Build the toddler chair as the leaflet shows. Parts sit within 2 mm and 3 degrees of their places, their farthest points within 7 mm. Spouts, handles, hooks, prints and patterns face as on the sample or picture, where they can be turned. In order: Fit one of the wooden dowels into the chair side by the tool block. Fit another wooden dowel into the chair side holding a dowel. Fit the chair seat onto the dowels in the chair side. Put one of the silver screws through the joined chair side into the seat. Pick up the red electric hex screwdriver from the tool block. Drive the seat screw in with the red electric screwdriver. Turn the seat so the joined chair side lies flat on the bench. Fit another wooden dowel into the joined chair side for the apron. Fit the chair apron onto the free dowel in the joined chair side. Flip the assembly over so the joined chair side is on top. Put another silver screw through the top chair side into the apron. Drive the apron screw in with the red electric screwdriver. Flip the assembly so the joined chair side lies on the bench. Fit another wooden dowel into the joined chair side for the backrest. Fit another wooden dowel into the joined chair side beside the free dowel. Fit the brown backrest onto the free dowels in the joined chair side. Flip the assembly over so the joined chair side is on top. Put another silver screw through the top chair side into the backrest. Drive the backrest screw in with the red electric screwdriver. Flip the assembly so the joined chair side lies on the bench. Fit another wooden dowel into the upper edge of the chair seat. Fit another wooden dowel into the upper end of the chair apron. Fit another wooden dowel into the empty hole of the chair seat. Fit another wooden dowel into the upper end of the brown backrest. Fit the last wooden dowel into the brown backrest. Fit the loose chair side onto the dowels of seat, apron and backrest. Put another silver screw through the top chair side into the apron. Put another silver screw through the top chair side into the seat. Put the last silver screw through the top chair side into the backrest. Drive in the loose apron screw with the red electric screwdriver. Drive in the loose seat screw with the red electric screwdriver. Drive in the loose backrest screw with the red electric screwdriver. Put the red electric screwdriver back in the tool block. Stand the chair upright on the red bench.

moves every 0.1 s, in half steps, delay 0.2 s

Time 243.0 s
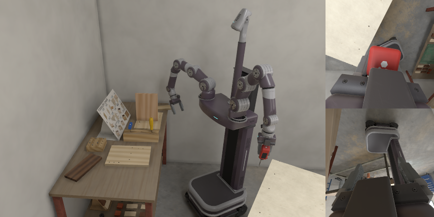C527 R537776770531587461579500562092e535662772 L652739564500600500403500524046e640620594

R482498546499566502500
R480498549502566501500
R480498549502566501500
R481498550500568500500
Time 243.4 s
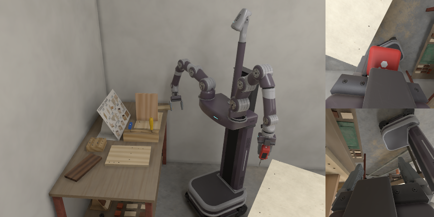C527 R532775780507586450599500514092e545665780 L652739564500600500403500524046e640620594

R480498552500568500500
R480498552502566501500
R482498553502566501500
R482496553500568500500
